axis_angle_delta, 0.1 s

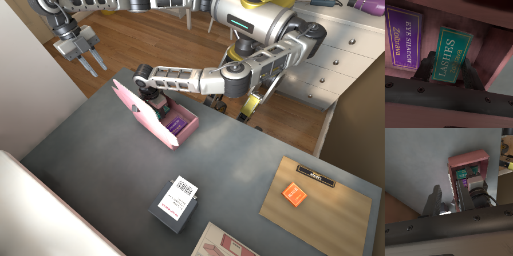R 586 -222 1021, -5 28 -96, -100 -6 4, 29. L 498 -84 809, 0 0 -100, 5 -100 0, 49. Base. Camera 695 360 1459, -32 -38 -87, -70 71 -5

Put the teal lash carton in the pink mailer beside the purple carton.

right position: 0.0 0.0 0.0
left position: 0.0 0.0 -2.2; rotation: -0.54 -0.84 -0.01 0.1; gripper: 4.4
